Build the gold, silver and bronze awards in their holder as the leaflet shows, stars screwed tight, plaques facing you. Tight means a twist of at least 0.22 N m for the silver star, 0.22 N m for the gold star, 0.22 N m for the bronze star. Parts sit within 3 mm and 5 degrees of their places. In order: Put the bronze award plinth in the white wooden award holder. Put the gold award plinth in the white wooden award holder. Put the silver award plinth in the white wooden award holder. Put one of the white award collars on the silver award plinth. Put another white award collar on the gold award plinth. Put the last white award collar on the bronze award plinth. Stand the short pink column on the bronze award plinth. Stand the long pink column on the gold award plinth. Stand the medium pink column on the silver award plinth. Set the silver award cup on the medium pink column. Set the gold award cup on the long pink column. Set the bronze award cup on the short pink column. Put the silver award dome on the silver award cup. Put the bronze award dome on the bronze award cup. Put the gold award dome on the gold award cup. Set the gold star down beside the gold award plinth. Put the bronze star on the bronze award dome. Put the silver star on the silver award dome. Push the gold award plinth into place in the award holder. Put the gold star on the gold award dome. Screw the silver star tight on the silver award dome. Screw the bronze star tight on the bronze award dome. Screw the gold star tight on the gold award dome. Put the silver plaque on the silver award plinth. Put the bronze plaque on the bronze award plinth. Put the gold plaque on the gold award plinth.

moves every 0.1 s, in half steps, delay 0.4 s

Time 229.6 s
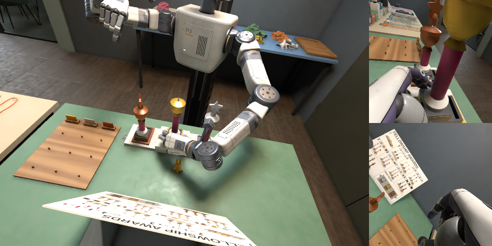C544 R449561409479591465516468407021t515521624i515573626m506543574r490540566l479539559e402565497 L506638373495563577599511498064t515494625i524415626m506416625r490460566l479461560e588595389

Lt500497500i500499500
Lt500497500
Lt500495499i500504499m500503499
Lt501482498i499513499m500510498r500500497l500500498
Lt502470494i498519497m500517496l501500497
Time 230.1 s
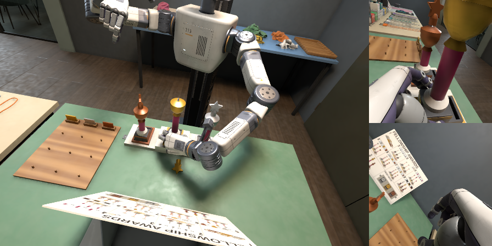C544 R449561409479591465516468407021t515521624i515573626m506543574r490540566l479539559e402565497 L506638373495563577599511498056t515490625i524420626m506418625r490460566l479461560e588595389

Lt502466492i498520496m500517495r500500497
Lt503464491i498522496m499518495r500500497l501499497
Lm499518495r500500497
Lr500500497l500500498
Lr500500497l500500498
hold
L501498501t502464490r500499497l500499498
